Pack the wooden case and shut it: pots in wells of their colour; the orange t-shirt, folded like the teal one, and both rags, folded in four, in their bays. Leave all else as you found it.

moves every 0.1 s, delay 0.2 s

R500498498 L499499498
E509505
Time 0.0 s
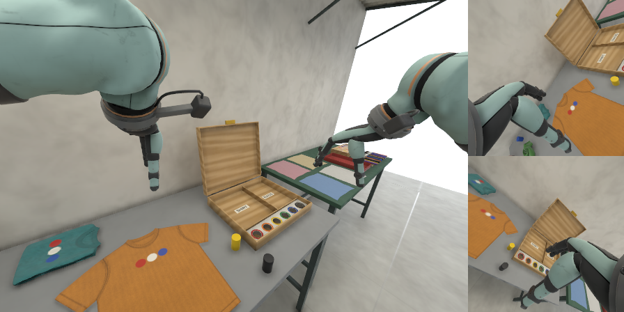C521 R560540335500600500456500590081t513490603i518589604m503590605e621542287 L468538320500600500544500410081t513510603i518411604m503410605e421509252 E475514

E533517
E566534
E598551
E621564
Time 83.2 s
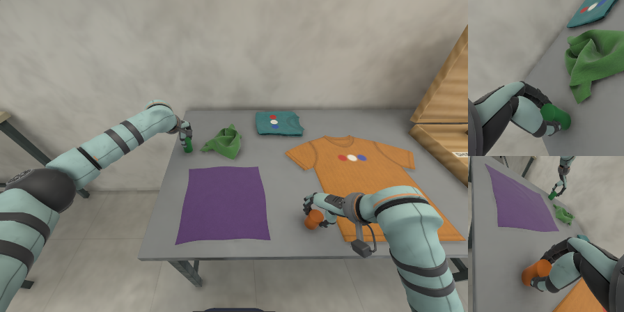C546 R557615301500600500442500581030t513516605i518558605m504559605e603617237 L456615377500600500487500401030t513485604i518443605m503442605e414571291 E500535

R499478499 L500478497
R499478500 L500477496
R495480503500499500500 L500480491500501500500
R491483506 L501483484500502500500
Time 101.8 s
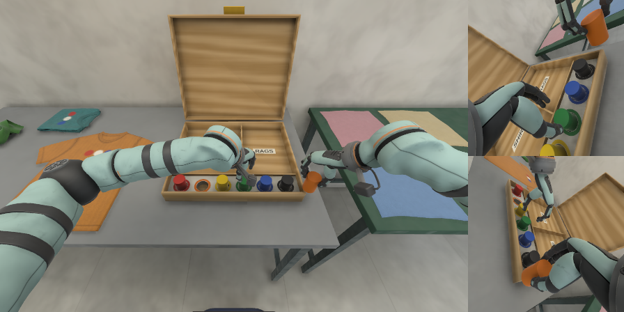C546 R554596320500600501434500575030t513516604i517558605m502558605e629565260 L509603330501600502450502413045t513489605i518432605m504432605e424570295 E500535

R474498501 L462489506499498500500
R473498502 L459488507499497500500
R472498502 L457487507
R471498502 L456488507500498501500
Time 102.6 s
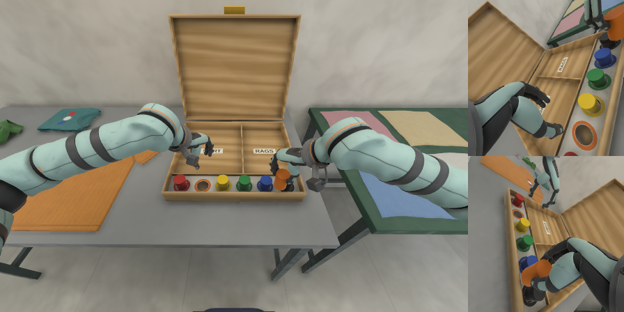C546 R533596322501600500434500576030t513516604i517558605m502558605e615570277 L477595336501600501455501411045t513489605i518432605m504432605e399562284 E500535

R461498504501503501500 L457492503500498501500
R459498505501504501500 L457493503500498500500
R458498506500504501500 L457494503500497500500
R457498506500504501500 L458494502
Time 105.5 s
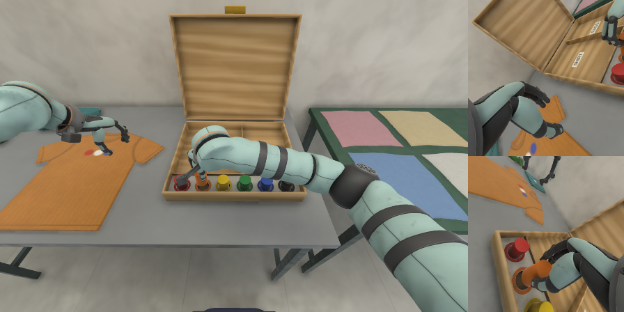C546 R476603329497600501447497585030t512515605i519557605m503558605e563574298 L418587340500600500465500406045t513489605i518432605m504432605e375549253 E500535

R501501499
R502502499
R502503498t502518496
R501503498
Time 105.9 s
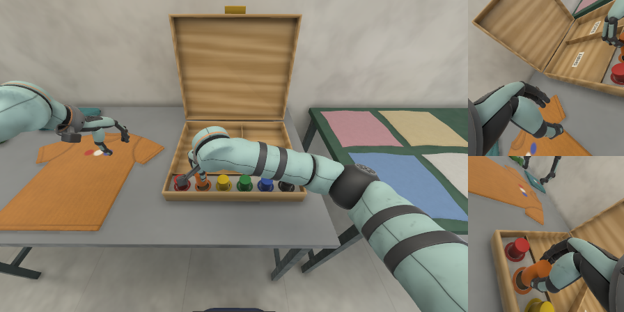C546 R476604329496600501447497585030t512515605i519557605m503558605e563575298 L418587340500600500465500406045t513489605i518432605m504432605e375549253 E500535

R501503499
R501503499t503519496
R501503499i498489497
R501502499t503520496
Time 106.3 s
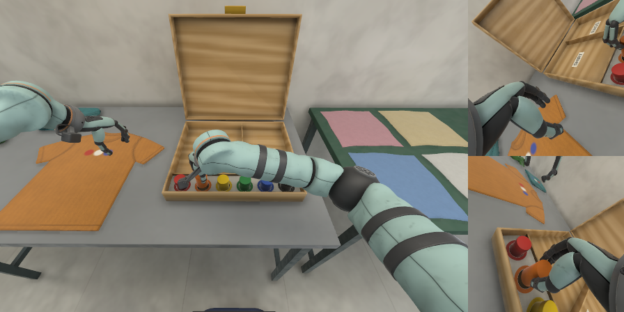C546 R477606329497600501447497585030t512515605i519557605m503558605e564576298 L418587340500600500465500406045t513489605i518432605m504432605e375549253 E500535

R501502498t502522494i499487496m500492497
R501502498t502524494i500486496
R501502499
R501503499t501523494
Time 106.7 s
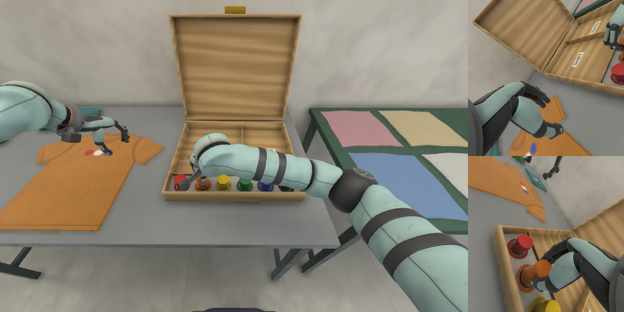C546 R477608329497600501447497585030t514515605i517557605m503558605e564577297 L418587340500600500465500406045t513489605i518432605m504432605e375549253 E500535

R501503499
R501502499
R501502499
R501502499
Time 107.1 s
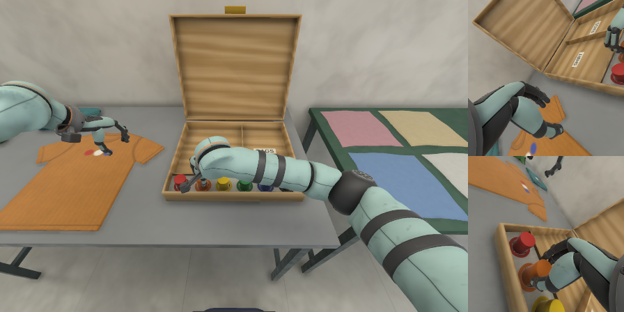C546 R477610329497600501447497585030t514515605i519557605m503558605e564578297 L418587340500600500465500406045t513489605i518432605m504432605e375549253 E500535

R500502498
R500502498
R501502499
R502502499
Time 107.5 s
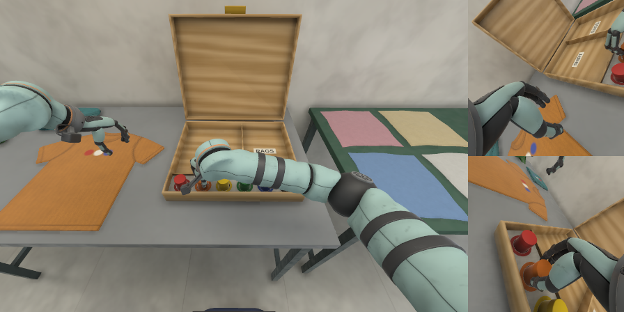C546 R476612329497600501447497585030t514515605i519557605m503558605e564579296 L418587340500600500465500406045t513489605i518432605m504432605e375549253 E500535

R501502499
R501502499
R501502499
L501498499
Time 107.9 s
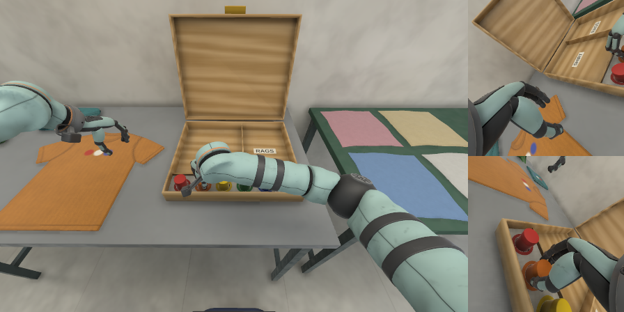C546 R476614329496600501448497585030t514515605i519557605m503558605e564580296 L418587340500600500465500406045t513489605i518432605m504432605e375549253 E500535

hold
hold
R501498499
hold
hold
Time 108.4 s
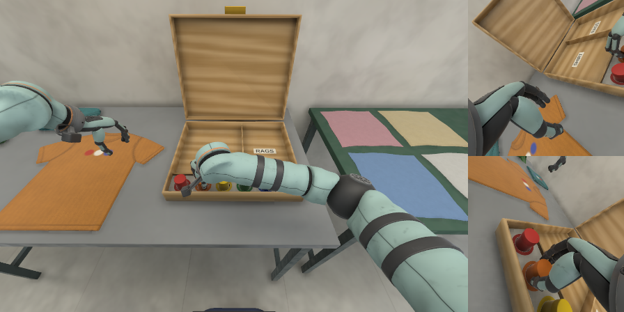C546 R476614329496600501447497585030t514516604i519557605m503558605e564580296 L418587341500600500465500406045t513489605i518432605m504432605e375549254 E500535

R501499499
R501498499
hold
hold
hold
